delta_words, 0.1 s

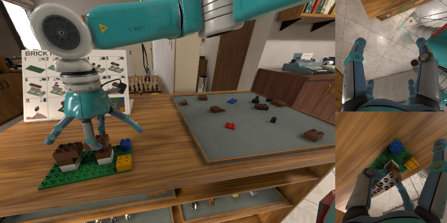R -163 194 227, -1 100 -1, 25 -1 -97, 25, tips 0 -18 122, 96 0 108, 0 20 122, -98 0 106. L -399 -208 -93, 1 100 0, 82 0 58, 126, tips 0 73 123, 73 0 123, 0 -73 123, -73 0 123. Base. Head -35 28. Camera 1099, 0 46 89, 100 0 0

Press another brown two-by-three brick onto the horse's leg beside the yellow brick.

R down 8 tipaway 0 close 15t500527482i502500498m500460467r500500500 L right 0 B500500500 E500500
